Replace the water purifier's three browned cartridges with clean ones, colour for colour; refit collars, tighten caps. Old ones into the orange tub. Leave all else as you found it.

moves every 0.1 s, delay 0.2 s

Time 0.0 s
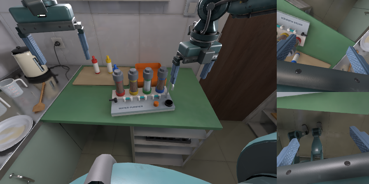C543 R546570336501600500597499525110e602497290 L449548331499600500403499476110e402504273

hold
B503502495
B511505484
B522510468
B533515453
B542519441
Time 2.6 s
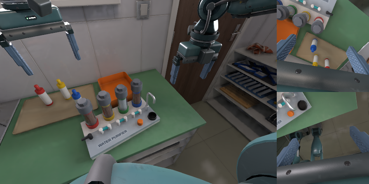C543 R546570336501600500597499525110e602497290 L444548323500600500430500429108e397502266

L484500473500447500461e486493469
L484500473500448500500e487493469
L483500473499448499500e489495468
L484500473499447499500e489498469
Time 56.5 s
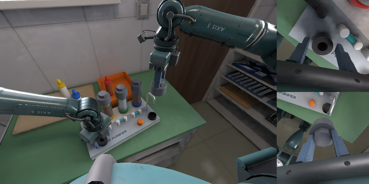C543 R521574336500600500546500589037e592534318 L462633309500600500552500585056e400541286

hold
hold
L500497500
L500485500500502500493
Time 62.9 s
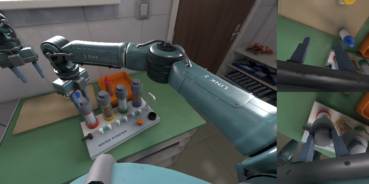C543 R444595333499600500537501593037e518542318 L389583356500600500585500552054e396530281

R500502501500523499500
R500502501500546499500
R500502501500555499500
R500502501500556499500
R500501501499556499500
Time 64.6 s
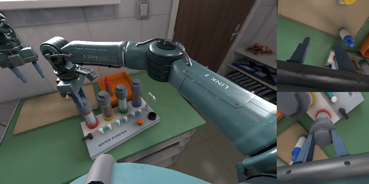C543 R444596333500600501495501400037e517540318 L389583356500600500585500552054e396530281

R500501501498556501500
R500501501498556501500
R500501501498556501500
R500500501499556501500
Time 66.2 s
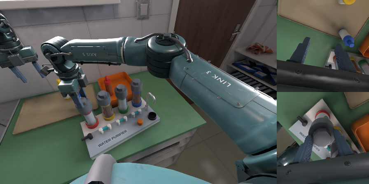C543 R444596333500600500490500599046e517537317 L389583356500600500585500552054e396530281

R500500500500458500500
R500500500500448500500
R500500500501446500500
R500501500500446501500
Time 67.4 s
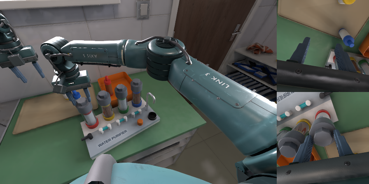C543 R444596333500600500410500456046e517539317 L389583356500600500585500552054e396530281

R500500500500446501500
R500500500500446501500
R500500500500446500500
R500500500500447500500
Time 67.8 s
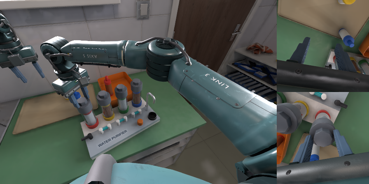C543 R444596333500600500469500405046e517540318 L389583356500600500585500552054e396530281

R500501500500447501500
R500501500500446501500
R500500500501446500500
R500499500501446500500
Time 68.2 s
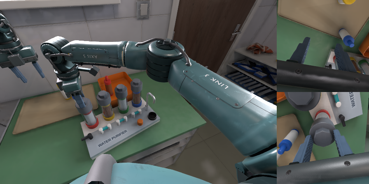C543 R444596333500600500546500411046e517540318 L389583356500600500585500552054e396530281

R500499500500446500500
R500500500500446500500
R500501500500447500500
R500500500500447500500
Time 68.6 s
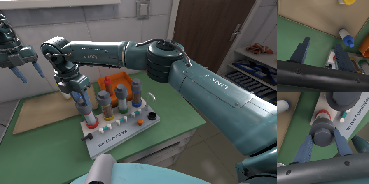C543 R444596333500600500596500472046e517541318 L389583356500600500585500552054e396530281

R500500500500446501500
R500500500500446501500
R500500500500450500500
R500500500500468500500
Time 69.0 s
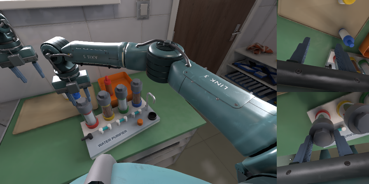C543 R444596333500600500587500549046e517541318 L389583356500600500585500552054e396530281

hold
hold
hold
R500500500500500500460
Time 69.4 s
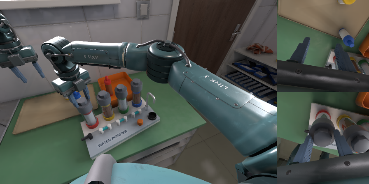C543 R444596333500600500554501584046e517541318 L389583356500600500585500552054e396530281

R500500500500500500460
R500500500500500500460
hold
R500500501500512499500
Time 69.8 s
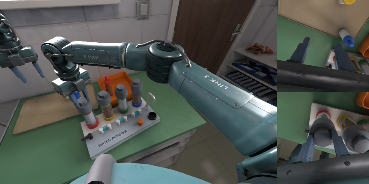C543 R444596333499600499554501584037e517541318 L389583356500600500585500552054e396530281

R500500501500533499500
R500500501501548500500
R500500501501554499500
R500500501500554499500
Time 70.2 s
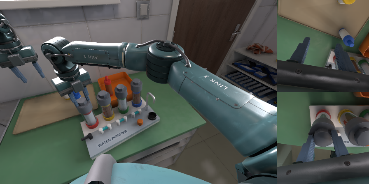C543 R444596333500600499578501563037e517541318 L389583356500600500585500552054e396530281

R500500501500554499500
R500500501500554499500
R500500501500554499500
R500500501500553499500
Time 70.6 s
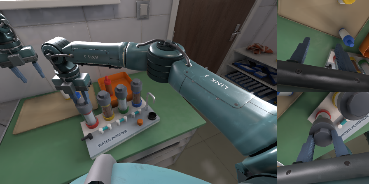C543 R444596333499600500599501488037e518541318 L389583356500600500585500552054e396530281

R500500501500554499500
R500500501499554499500
R500500501499554499500
R500500501499554499500
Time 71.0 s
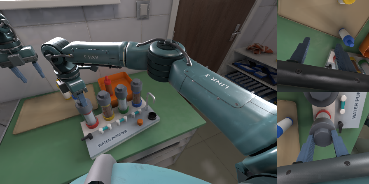C543 R444596333499600501560501420037e518541318 L389583356500600500585500552054e396530281

R500500501499554499500
R500500501499554499500
R500500501499554500500
R500500501499554500500
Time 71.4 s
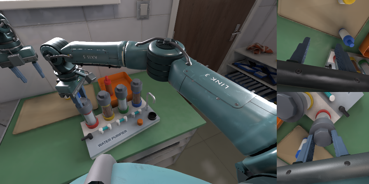C543 R444596333500600502485501401037e517540318 L389583356500600500585500552054e396530281

R500500501499553500500
R500500501499553501500
R500500501499554501500
R500500501499554501500
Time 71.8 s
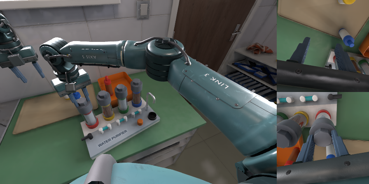C543 R444596333501600501419501442037e517539317 L389583356500600500585500552054e396530281

R500500501499554501500
R500500501500554501500
R500500501500554501500
R500500501500554501500
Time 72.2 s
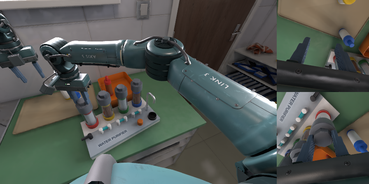C543 R444597333501600500402501518037e516539317 L389583356500600500585500552054e396530281

R500500501500554501500
R500500501501554501500
R500500501501554501500
R500500501501542500510
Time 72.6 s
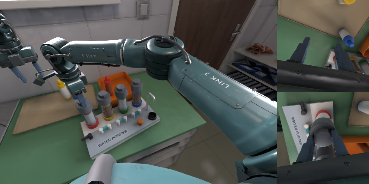C543 R444597333501600499445501583037e517538317 L389583356500600500585500552054e396530281

R500500501501520500509
R500500500
hold
R500500500500488500500
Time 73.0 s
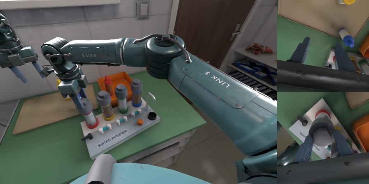C543 R444597333501600500489500599046e517537317 L389583356500600500585500552054e396530281

R500500500500467500500
R500500500500452500500
R500500499500447501500
R500500500500446501500
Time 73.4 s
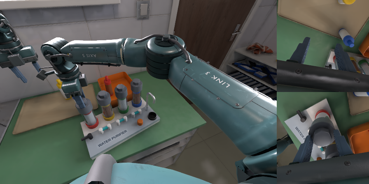C543 R444597333501600500459500591046e517538317 L389583356500600500585500552054e396530281

R500500500500446500500
R500500500500446500500
R500500500500446500500
R500500500500446500500
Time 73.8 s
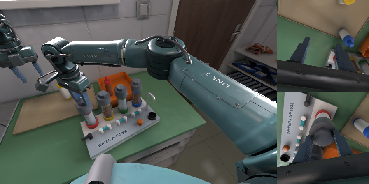C543 R444597333500600500406500534046e517538317 L389583356500600500585500552054e396530281

R500500500500447500500
R500500500500447500500
R500500500500446500500
R500500500500446501500
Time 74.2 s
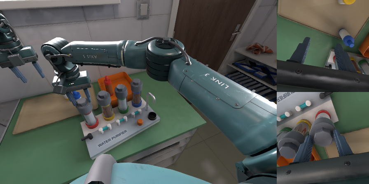C543 R444597333500600500410500456046e517539317 L389583356500600500585500552054e396530281

R500500500500446501500
R500500500500446500500
R500500500500446500500
R499500500500447500500
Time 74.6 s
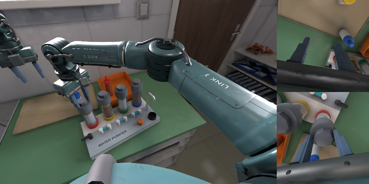C543 R444597333500600500469500405046e517540318 L389583356500600500585500552054e396530281

R500500500500447500500
R500500500500446500500
R500500500500446501500
R500500500500446501500
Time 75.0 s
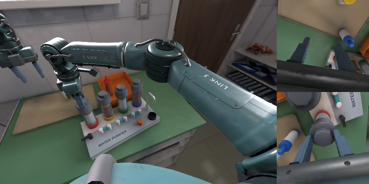C543 R444597333501600500546500411046e517540317 L389583356500600500585500552054e396530281

R500500500500446500500
R500500500500446500500
R500500500500447500500
R501500500500447500500
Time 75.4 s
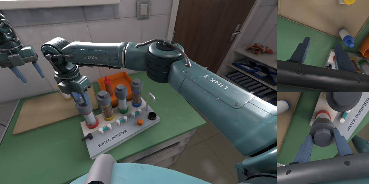C543 R444597333500600500596500472046e517541318 L389583356500600500585500552054e396530281

R500500500500446500500
R500500500500446500500
R500500500500446500500
R500501500500458500500
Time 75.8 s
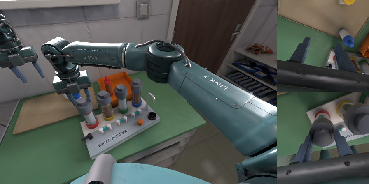C543 R444597333500600500587500549046e517541318 L389583356500600500585500552054e396530281

R500501500500480500500
R500500500500495500500
hold
hold
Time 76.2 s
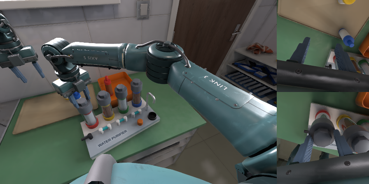C543 R444597333500600500554500584046e517542318 L389583356500600500585500552054e396530281

R500500500500500500460
R500500500500500500460
R500500500500500500460
R500500501500500500490
R500500501500500500490
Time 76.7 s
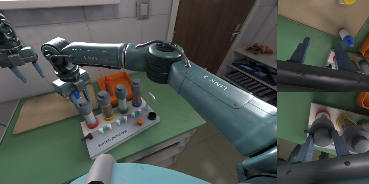C543 R444597333500600500554500584038e517542318 L389583356500600500585500552054e396530281

R500500501501500500490
R500500501500512500500
R500500501500534500500
R500500501500549500500
R500500501500553500500
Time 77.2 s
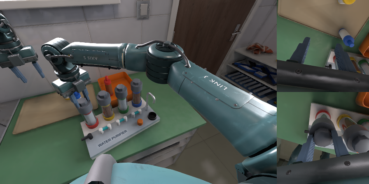C543 R444597333500600500559500580037e517542318 L389583356500600500585500552054e396530281

R500500501500554500500
R500500501500554500500
R500500501500554500500
R500500501500554499500
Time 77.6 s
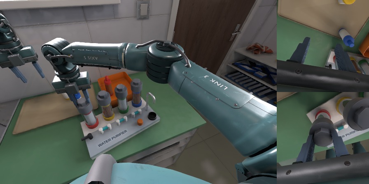C543 R444597333500600500598500518037e517541318 L389583356500600500585500552054e396530281

R500500501500554499500
R501500501500554500500
R501500501500555500500
R500500501499556499500
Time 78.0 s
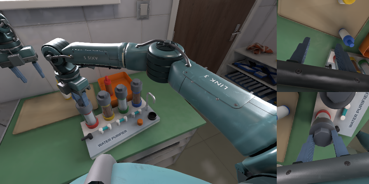C543 R444597333500600500582501442037e517541318 L389583356500600500585500552054e396530281

R500500500500494500500
hold
R500500500501484501490
R500500499501498501490
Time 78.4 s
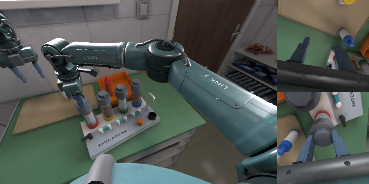C543 R444597333500600500548500412037e517541318 L389583356500600500585500552054e396530281

R500500499501499501490
R500500499501500501500
R500500499501507501500
R500500499501516501500
R500500499501521501500
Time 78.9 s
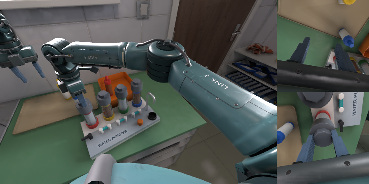C543 R444597333500600500559500419037e518541318 L389583356500600500585500552054e396530281

R500500500500520501500
R500500500501514501500
hold
hold
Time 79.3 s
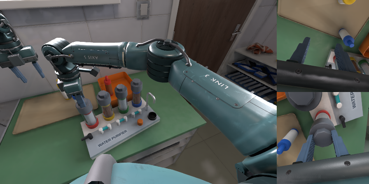C543 R444597333500600500537500407037e518541318 L389583356500600500585500552054e396530281

R500500500500510500500
R500500500500517500500
R500500500500515500500
hold
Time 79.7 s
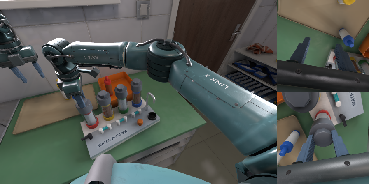C543 R444597333500600500531500405037e518541318 L389583356500600500585500552054e396530281

hold
R500500500500505500515
hold
hold
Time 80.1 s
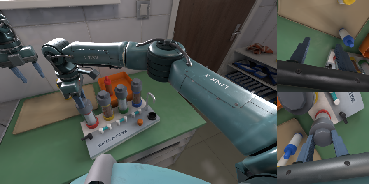C543 R444597333499600500523500403037e518540318 L389583356500600500585500552054e396530281

hold
R500498500500502500500
R501488500500506500500
R503478501500513500500
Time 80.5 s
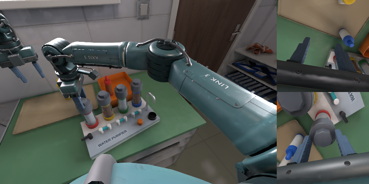C543 R444597333499600500519500402052e518540318 L389583356500600500585500552054e396530281

R511479506500529500500
R520486513500544500500
R527493518499551500500
R530498519499551500500
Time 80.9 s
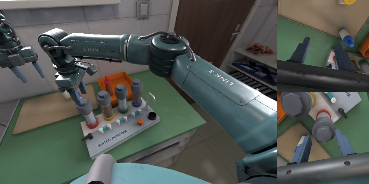C543 R446590334499600501496501400052e520537319 L389583356500600500585500552054e396530281

R530501518499546500500
R526503516500539500500
R515502510500523500500
R505501503500508500500
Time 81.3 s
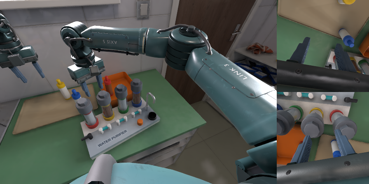C543 R458588342499600500430500428052e531535323 L389583356500600500585500552054e396530281

R500500500
hold
R500501500500503500500
R500508500500517499500
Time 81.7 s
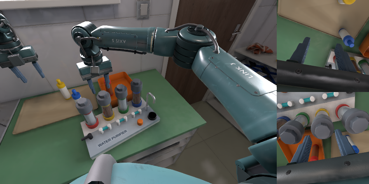C543 R462589344499600501417500444052e535535324 L389583356500600500585500552054e396530281

R500515499499533499500
R500518499499540500500
R501517500500539500500
R501510500500525500500
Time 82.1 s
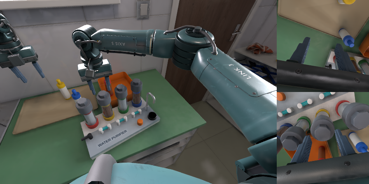C543 R462592344500600500406500467052e535536324 L389583356500600500585500552054e396530281

R500503500500509500460
R500500500500501500460
R500500500500500500460
R501500500500500500462
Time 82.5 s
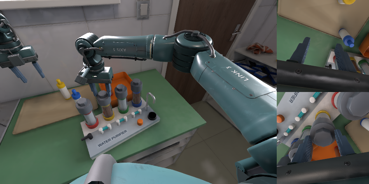C543 R462597344500600500400500504045e535538325 L389583356500600500585500552054e396530281

R501500500500496500500
R501500500500478500500
R501500500500458500500
R500500500500448500500
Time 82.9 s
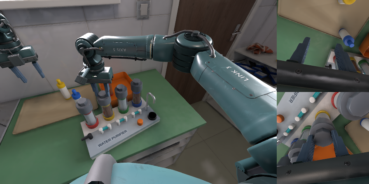C543 R462597344500600500400500502037e535538325 L389583356500600500585500552054e396530281

R500500500500446500500
R500500500500447500500
R501500499500448500500
R501500499500447500500
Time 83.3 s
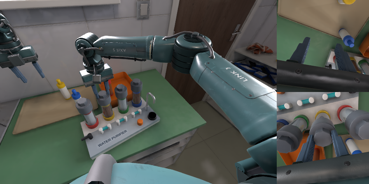C543 R462597344500600500422500438037e535539325 L389583356500600500585500552054e396530281

R500500499500447500500
R500500499500447500500
R500500499500447500500
R500500499500447501500
